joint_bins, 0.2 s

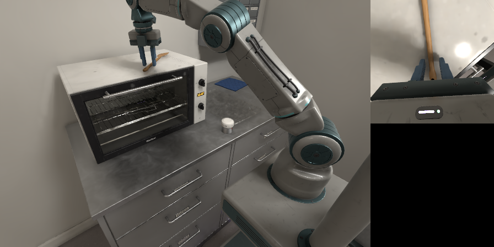R joints -31 41 -30 47 14 93 55, 654 182 1241, 7 -7 -100, -72 -70 0, 32. Torso joints 574. Camera -58 503 1444, 69 -48 -55, -58 -81 -2

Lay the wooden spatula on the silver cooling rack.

127 128 128 132 128 124 128 73 128
